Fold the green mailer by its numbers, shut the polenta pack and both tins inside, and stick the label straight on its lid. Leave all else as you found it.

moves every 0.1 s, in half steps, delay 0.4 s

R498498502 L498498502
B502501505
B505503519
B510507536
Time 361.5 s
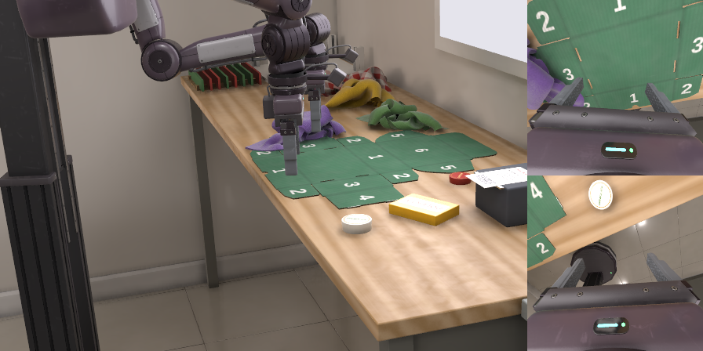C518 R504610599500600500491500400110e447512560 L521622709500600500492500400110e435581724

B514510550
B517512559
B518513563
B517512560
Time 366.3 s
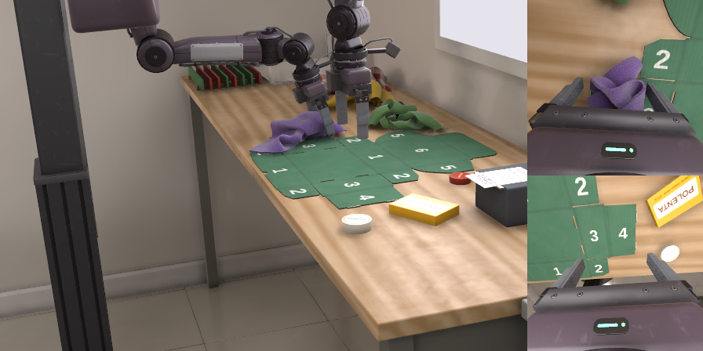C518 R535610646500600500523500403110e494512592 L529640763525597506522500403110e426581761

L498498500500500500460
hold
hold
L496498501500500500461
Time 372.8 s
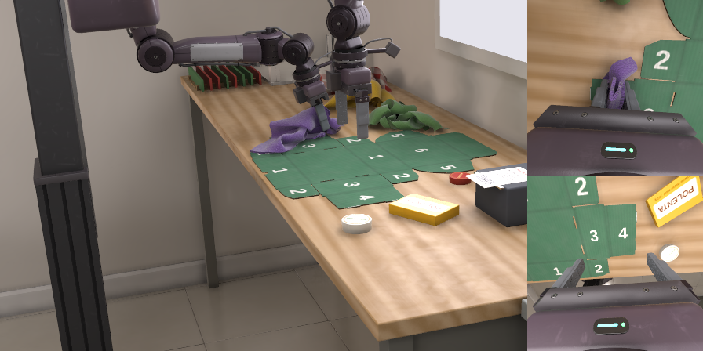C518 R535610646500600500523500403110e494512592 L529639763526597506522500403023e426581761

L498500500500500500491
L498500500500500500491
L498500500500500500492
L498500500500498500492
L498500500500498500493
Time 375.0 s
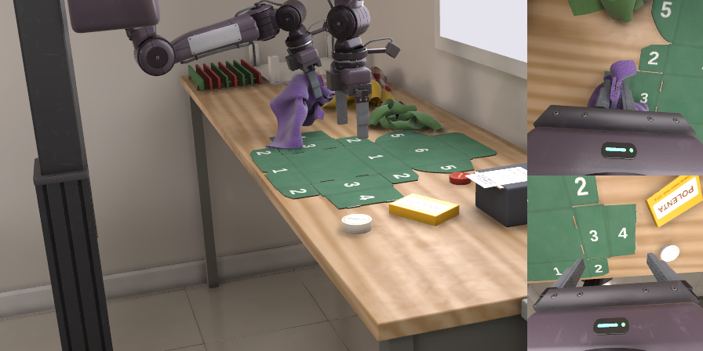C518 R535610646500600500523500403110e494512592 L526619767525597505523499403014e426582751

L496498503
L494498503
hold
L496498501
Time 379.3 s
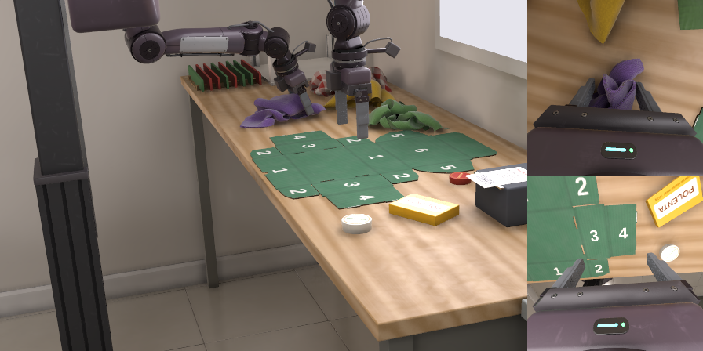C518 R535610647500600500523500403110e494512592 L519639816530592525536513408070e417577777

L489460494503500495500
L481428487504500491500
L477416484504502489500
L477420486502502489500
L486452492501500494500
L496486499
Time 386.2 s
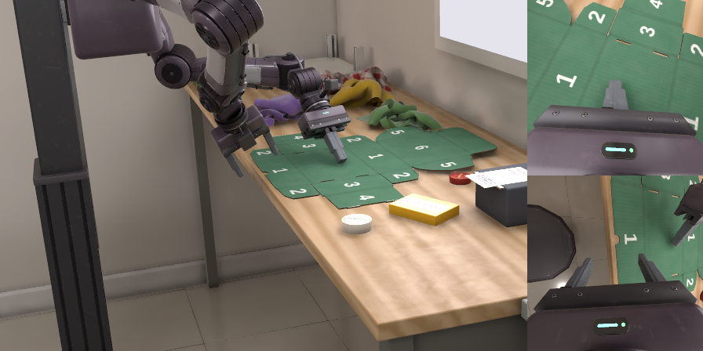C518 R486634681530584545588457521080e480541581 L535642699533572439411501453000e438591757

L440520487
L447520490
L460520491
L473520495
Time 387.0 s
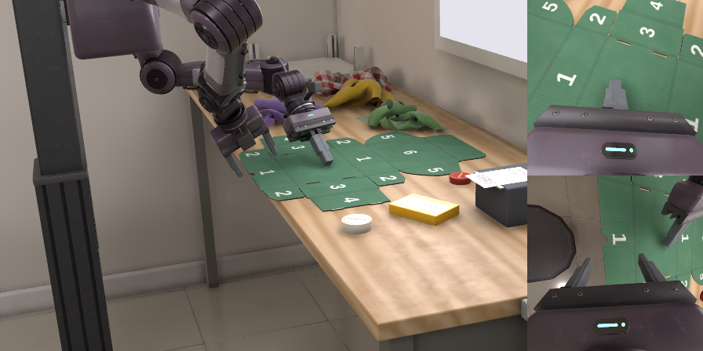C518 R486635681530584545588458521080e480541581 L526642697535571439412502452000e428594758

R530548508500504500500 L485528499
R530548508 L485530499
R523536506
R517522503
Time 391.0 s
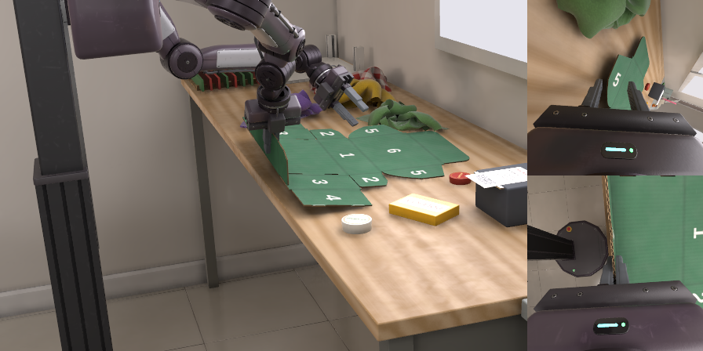C518 R494627680490589544598500521002e486533584 L553633753557563447547422458044e441588766

L520494466503518483494
L515482471508520480500
L508470478509520472476
L501466484502516445500
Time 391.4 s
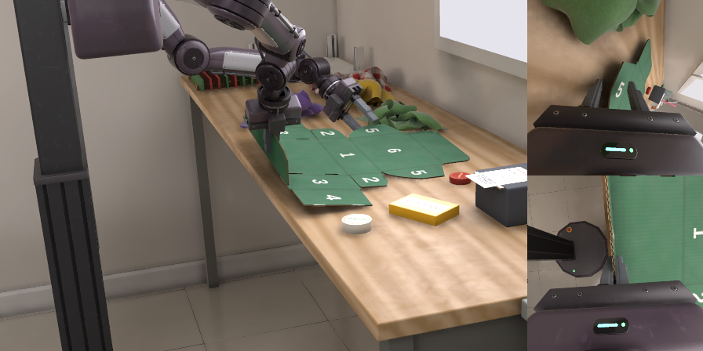C518 R494627680490589544598500521002e485533583 L558638748558561445544421458044e445586765

L496466489490512416462
L493474495484508430500
L494486503485504464500
L499494504489502488500
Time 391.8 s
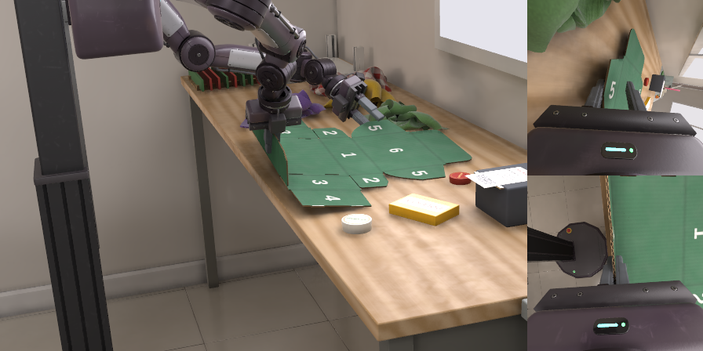C518 R494627680490589545598501520002e485533583 L562634742561551439519416449031e449583765

L499496504
hold
hold
R489522498494496501500 L487482498506504491500
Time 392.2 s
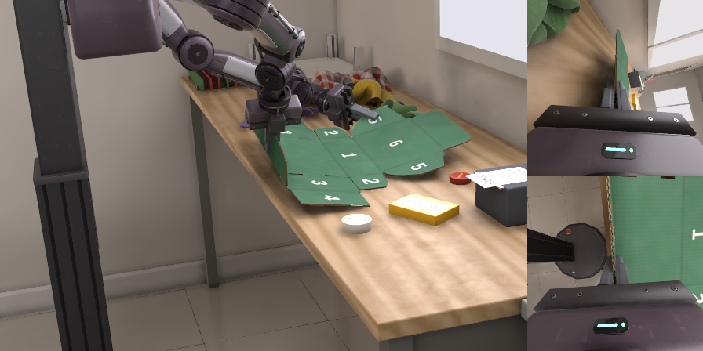C518 R494627681491589545598500520002e485533583 L561630741572517432482411459003e448583766

R492546500488496500500 L479470498508508480500
R494554499486496501500 L468460492513512471500
R498548498485496499500 L459448490518516464500
R498530498489498498500 L448444486521518459500
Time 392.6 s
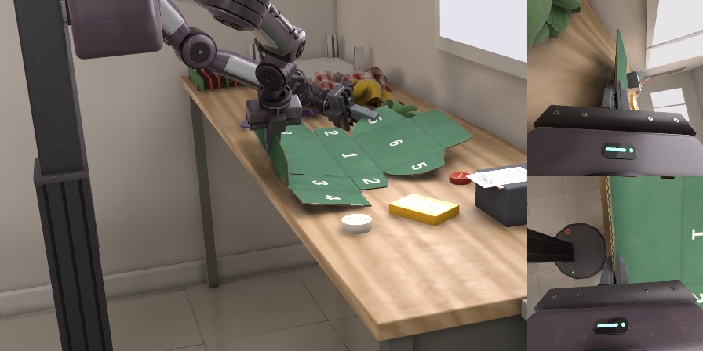C518 R494629681491589545598500520002e486534584 L560629741572515432480411459003e448583767

R498512498 L442444483522518457500
L435448480526520456500
L428454475528518456500e451510532
L424464474528516454500e442508538
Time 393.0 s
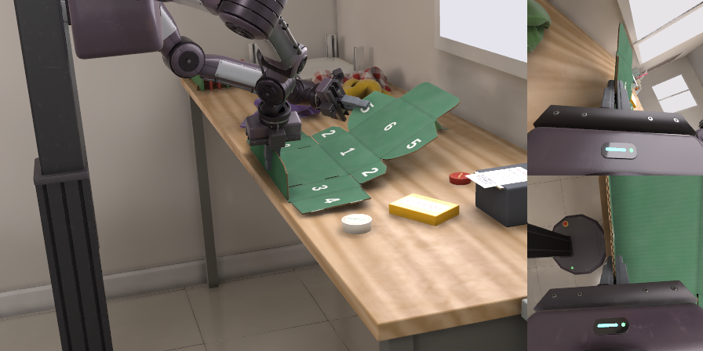C518 R494637681491592537598501521003e489538589 L555620740571505430459422454003e442587766

L419474473530514455500
L417482473530512455500
L417490473530510455500
L420500475531508457500
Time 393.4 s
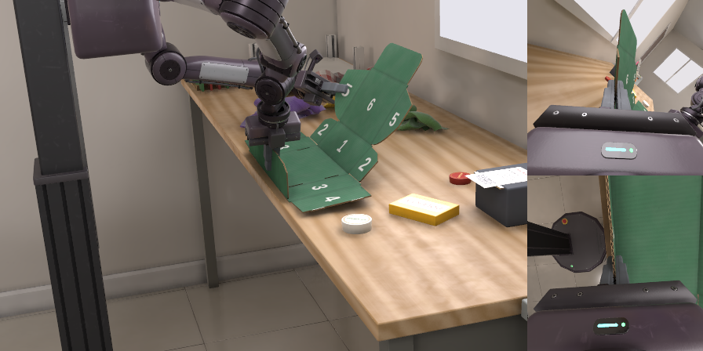C518 R493637681491593537598501521002e490538590 L541609738564494424431451446003e430591769

L424506478531504459500
L437512480523502463500
L456514484515502473500
L505504495501502506500
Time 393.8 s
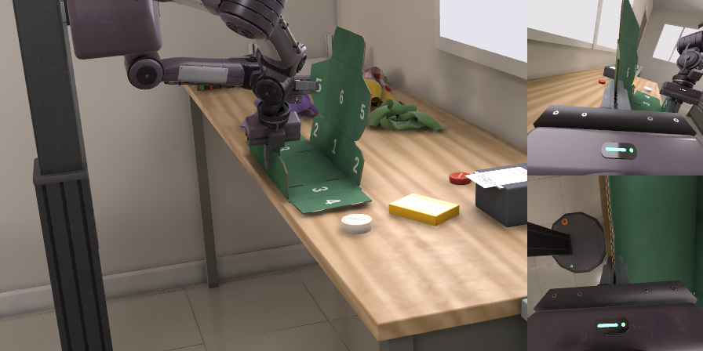C518 R493637681491592537598501521002e490538590 L522605733556488418417495444003e413593773

L554494508490502541500
L586494514476502557500
L597504518467498561528
L593510517464494558500
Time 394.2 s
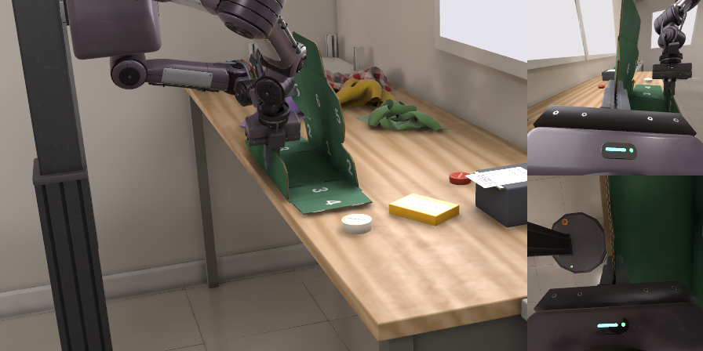C518 R493637681491592537598501522002e490538590 L513607731553484417418516445002e406592774

L582514515469492549500
L565512512473492538500
L547512511479492530500
L524512518488494521500
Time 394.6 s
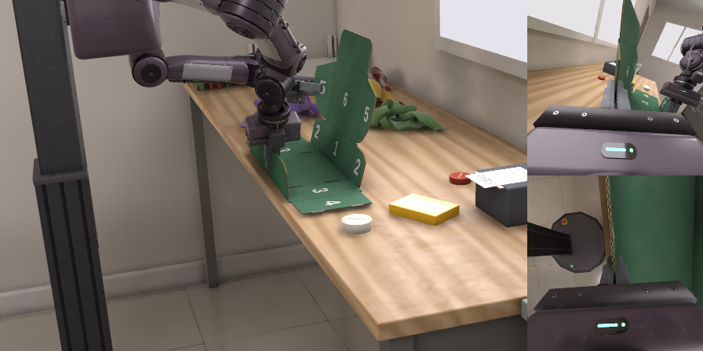C518 R494637681491593537598501521002e490538590 L531607735558494418420473446003e419592774

L501508528494496513500
L474506544497498507500
L457504551
L470500534
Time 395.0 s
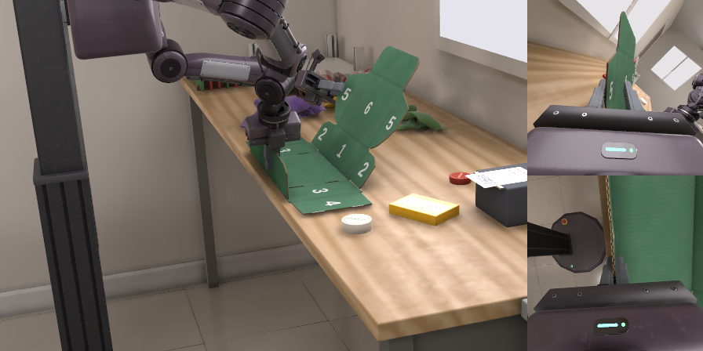C518 R494637681491593537598501521002e490538590 L544610737563497422435444450030e431590772

L490498512
hold
hold
hold
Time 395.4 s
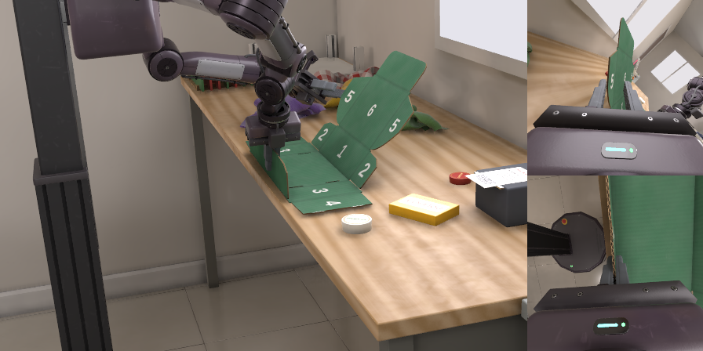C518 R494637681491593537598501521002e490538590 L538612747564498423438440450030e427589776

hold
L497500496
hold
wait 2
L493518503537512491492
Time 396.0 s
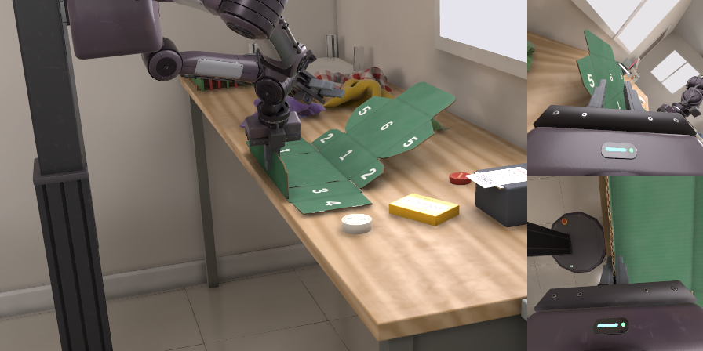C518 R494637681491593537598501521002e490538590 L538612747564498423438440450030e428589776

L486538511576526481484
L483544519588530479500
L484546521588530479470
L484546521590530479500
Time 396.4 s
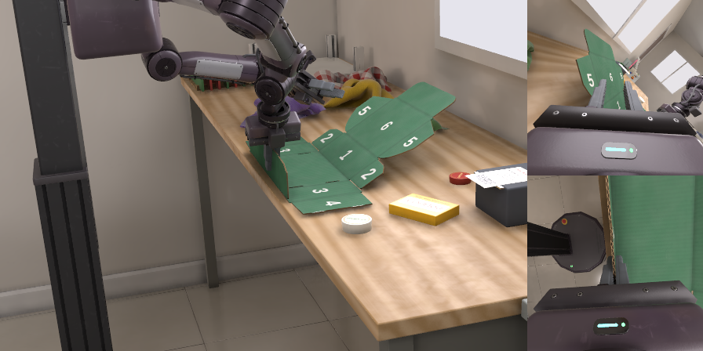C518 R494637681491593537598501521002e490538590 L537612747563500422436442449030e427589776

L486550523588530479500
L489564518580528481500
L492574514570524482500
L495566505543514490500
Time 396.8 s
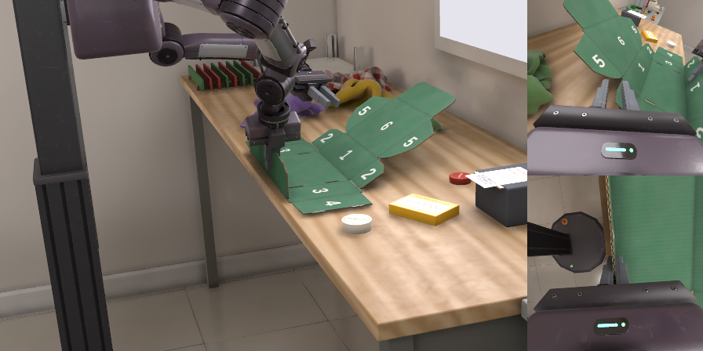C518 R494637681491593537598501521002e490538590 L534624752547549427416500446008e429580791

L498548492
L507524462500500500500
L508500437496502501500
L496472450494502499500
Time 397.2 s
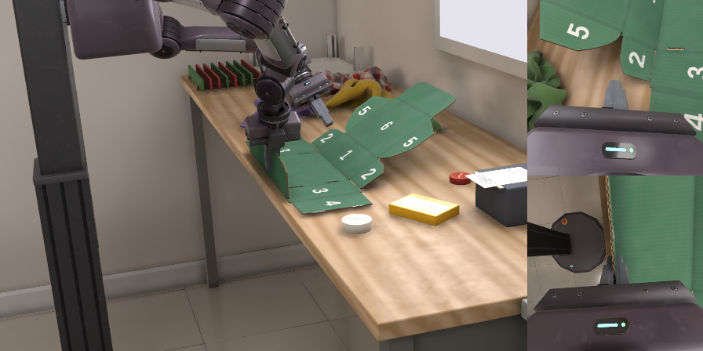C518 R494637681491593537598501521002e490538590 L532637755544573448411532469000e428578794

L477452466492502500500
L465448458
L469452445500500500500
L481464432506498501500
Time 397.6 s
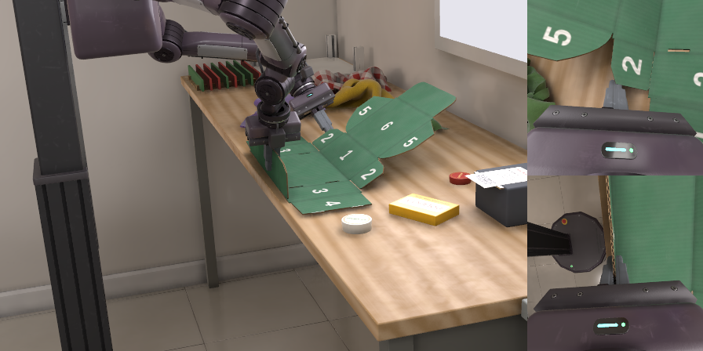C518 R494637681491593537598501520003e490538590 L534640747544574449410533470000e430580791

L493478424506498501500e512518469
L503500422508498500500
L508522427508498500500
L514536446508498500500
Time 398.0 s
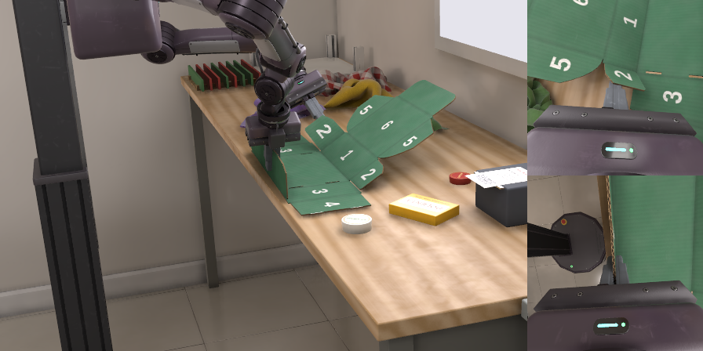C518 R494637681492593537598501520002e490538590 L528630738544573448410532470000e425581792

L514544467508498500500
L511542482
L504526491
L488468502
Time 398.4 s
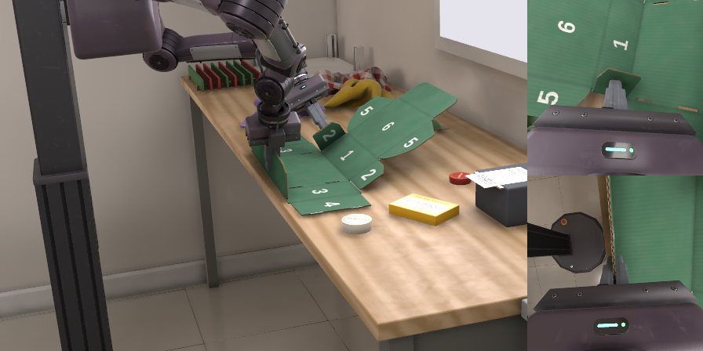C518 R494637681492593537598501520002e490538590 L529632721545576453411534470000e428585784

L468412512
L449396520501500504500
L429410524504502509500
L407446526507502515500e487470551
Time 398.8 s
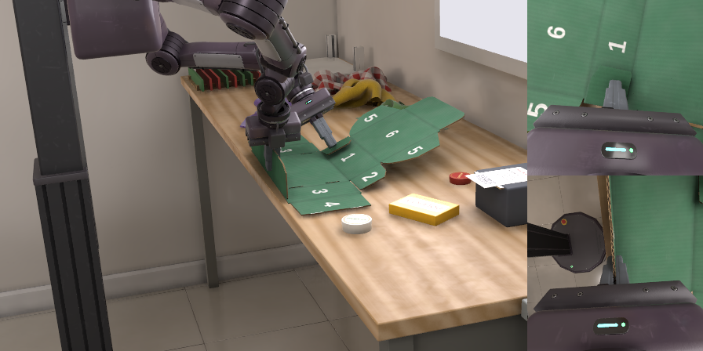C518 R494637681492593537598501520002e490538590 L530635718545578456411534471000e430586781

L385482528508504521500e482446577
L375500528509504525500e483428589
L373504529509504525500e484418585
L373508527509504525500e484414574
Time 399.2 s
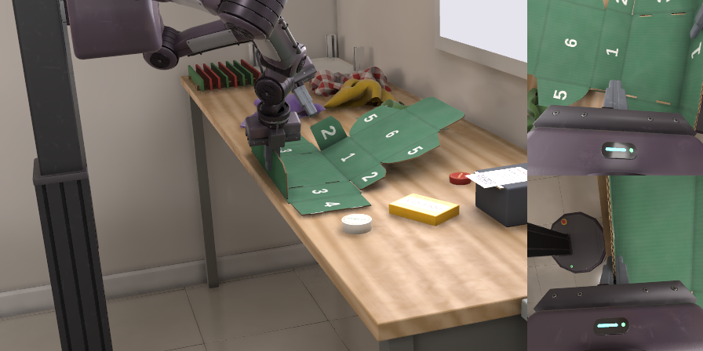C518 R494637681492593537598501520002e490538590 L515617722540581458409530472000e427582790

L381520525507504525500e483422558
L418560518505502517500e475462529
L463590511502502510500
L507564517501502506500
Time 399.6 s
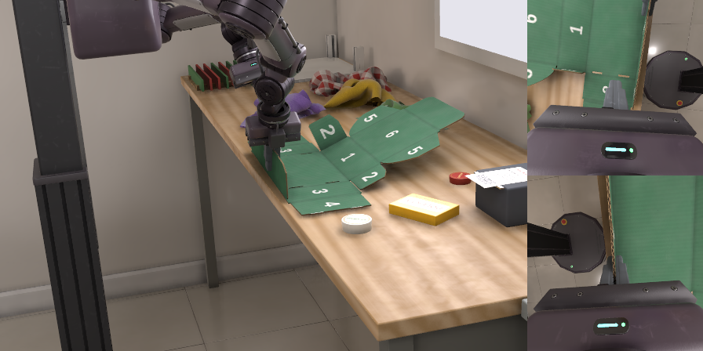C518 R494637681492593537598501520002e490538590 L488618728524590463404516476000e422565808

L541520525499500504500
L562502515499500504500
L569500497499502504500
L568498473499502506500
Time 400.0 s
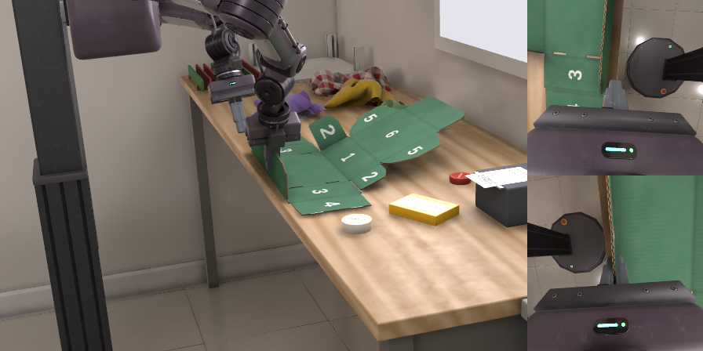C518 R494637681492593537598501520002e490538590 L479632732515592465403507478000e419562811

L560498450499500506500e585514455
L539498439499500506500e578502461
L518498437499502506500e567494467
L494498438500502508500e552494472
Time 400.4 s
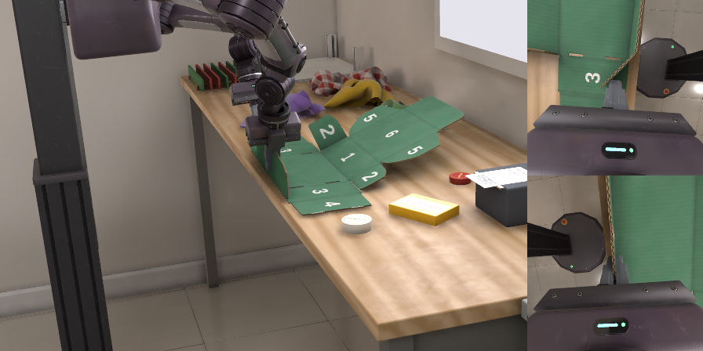C518 R494637681492593537598501520002e490538590 L491633732511592464402504479000e426564807

L480498441498500509500e539494478
L468498451497502507500e528492486
L464498462497502507500e515498491
L475498478
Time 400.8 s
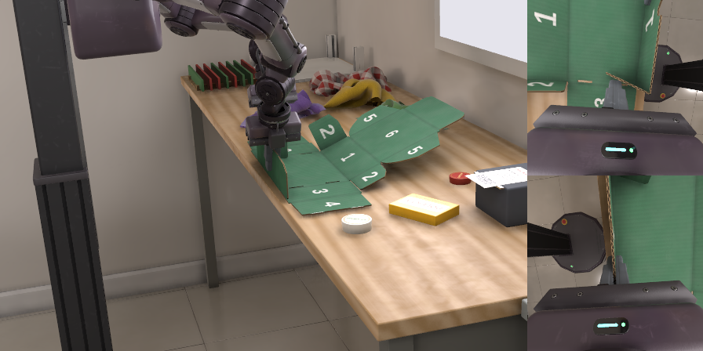C518 R494637681491593537598501520002e490538590 L499632719506593463402498480000e443566799

L489500494
hold
hold
L500458531505500495500e506458529
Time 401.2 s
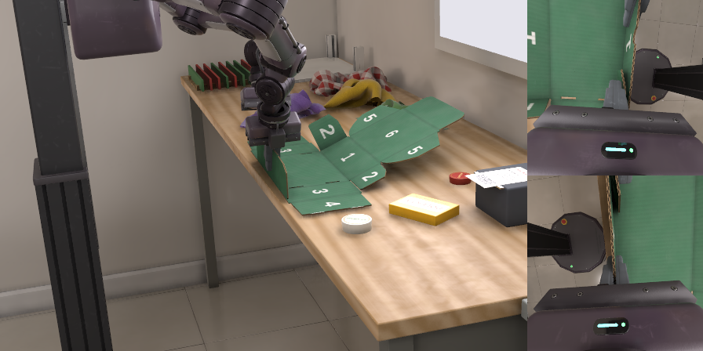C518 R494637681491593537598501521002e490538590 L492632709500592462402492481000e449565795

L504422564511498486500e501418559
L508444594522494467500e472428565
R503506504 L509486612534490453500
R523500514502500500500e513496516 L513504618538490446500
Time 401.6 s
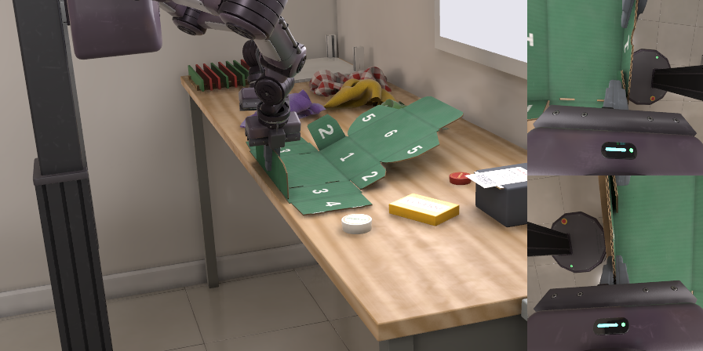C518 R493637681491593537598501521002e490538590 L492631710500593462402492481000e449565795

R541492525504500501500 L513508610537490448500
R539488523 L508508584529492460500
R525488515 L503508557519494474500
R518490509 L500506541514496479500
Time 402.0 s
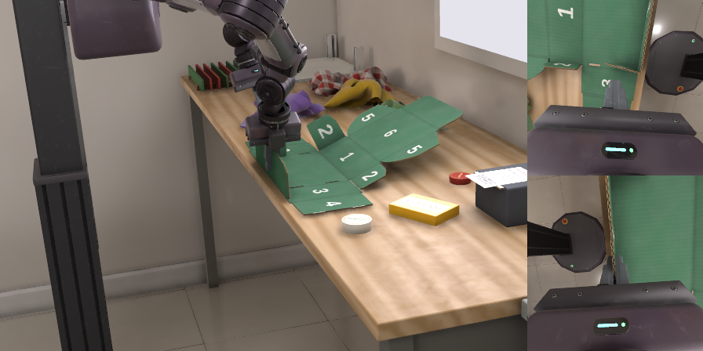C518 R494637681491593537598501521003e490538590 L494622731529594482406524477000e443551808

R516490509504500501500 L499506537514496479500
R516492509 L501506538514496479500
R520492510 L499516539513498481500
R527490515504502501500 L496538542510498486500
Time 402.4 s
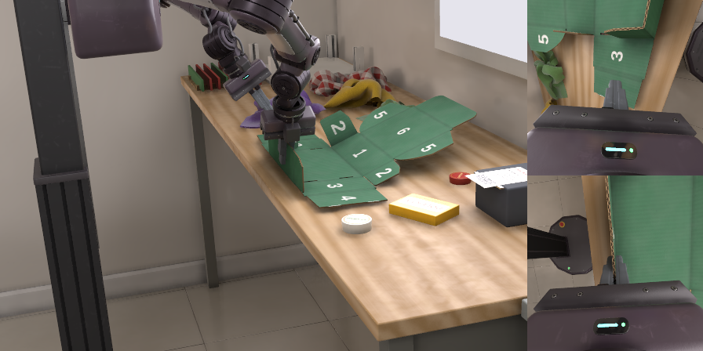C518 R502635685491592538598501521002e494537594 L497624748554584501418553480000e426547816

R530486519 L493558540508498486500
R528488517504500501500 L490562534508498488500
R516492509 L488554523505498493500
L496544513
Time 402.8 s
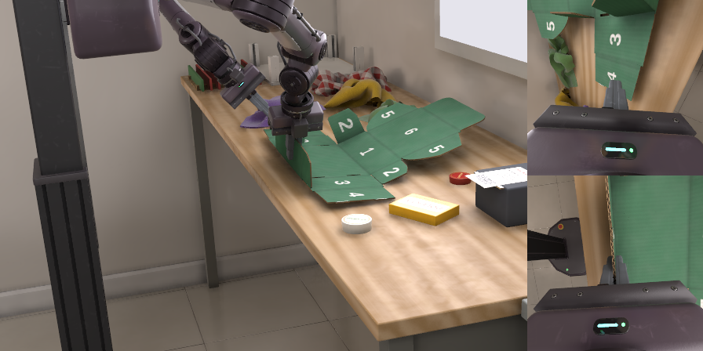C518 R507634688491591539598501521002e495536596 L496627756564576510426565484000e418544819

L522524510
R498504498 L542506508
R498516500500500500500 L529500501
R498528500496500499500 L504492491
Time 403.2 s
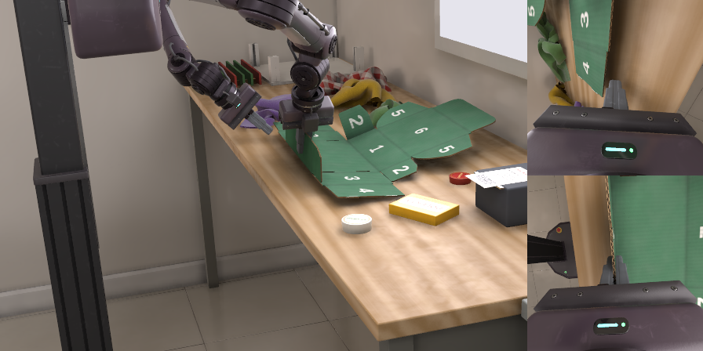C518 R512632691490591541598501520002e497536598 L494641763568572515430570485000e420549817

R496532501494500499500 L498464480
R496528501e513506524 L503438471
R496516499498498500500e510502519 L507432460
L511434451
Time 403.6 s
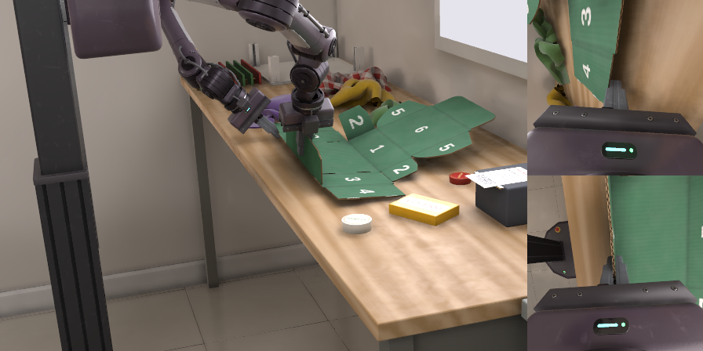C518 R512635691492592539598500520002e497538600 L500642764568571514430570485000e422551816

R495510497498498502500 L513442442
L516450436
L517460428
L509470431
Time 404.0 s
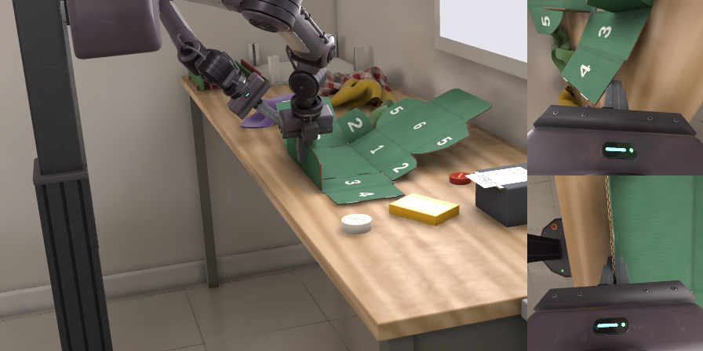C518 R512637691493592538598500520003e499538602 L501630758569571515430570485000e422549817

L482474459
L458476484498502500500
L466490490488504502500e470488516
L484504489481506506500e431520511
